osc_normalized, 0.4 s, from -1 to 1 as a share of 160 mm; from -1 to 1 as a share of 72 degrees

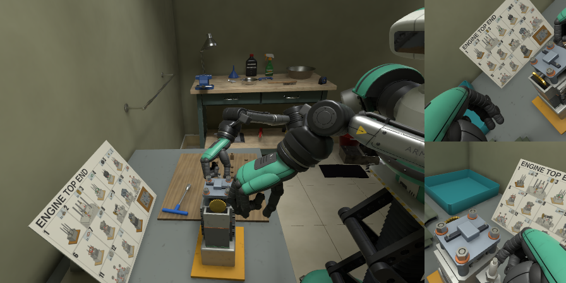R 586 13 205, -20 43 -88, 90 43 1, 10, tips 15 29 125, 15 65 125, 6 44 74, -10 40 66, -22 39 59. L 508 248 314, -2 0 -100, -99 17 2, 24, tips 15 -28 124, 24 -66 125, 6 -67 125, -10 -40 66, -21 -39 59. Base. Camera 562 617 646, 6 -89 -44, -100 -5 -4

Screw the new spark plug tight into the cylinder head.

[0.005, 0.003, -0.005, 0.000, 0.000, 0.052, 1.00, 0.009, 0.125, -0.047, 0.022, -0.117, -0.044, 0.001, 0.000, -0.016, 0.001, 0.005, -0.015, 0.002, 0.000, -0.011, 0.000, 0.000, 0.000, 0.000, 0.000, 0.000, 0.50, 0.000, 0.000, 0.000, 0.000, 0.000, 0.000, 0.000, 0.000, 0.000, 0.000, 0.000, 0.000, 0.000, 0.000, 0.000, 0.000, 0.000, 0.000]
